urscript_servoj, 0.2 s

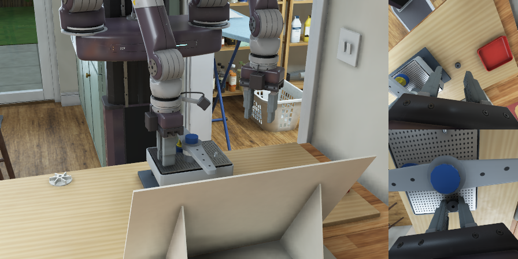R joints -17 48 27 74 -1 32 102, 497 -59 991, 0 -1 -100, 100 10 0, 24. L joints -1 31 27 90 0 31 -43, 472 185 1064, 1 0 -100, 70 72 1, 48. Torso joints 888. Base. Camera 1502 -314 1519, -87 28 -40, 30 95 2
servoj([-0.2921, 0.8332, 0.4663, 1.2834, -0.0108, 0.5571, 1.7727]) # right
rq_move(189) # right
servoj([-0.0114, 0.5444, 0.4730, 1.5711, -0.0027, 0.5434, -0.7569]) # left
rq_move(124) # left
set_torso([0.888])
set_base([0.000, 0.000, 0.0000])

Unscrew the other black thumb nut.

servoj([-0.2917, 0.8311, 0.4649, 1.2849, -0.0080, 0.5656, 1.2814]) # right
rq_move(255) # right
servoj([-0.0115, 0.5418, 0.4741, 1.5740, -0.0028, 0.5414, -0.7566]) # left
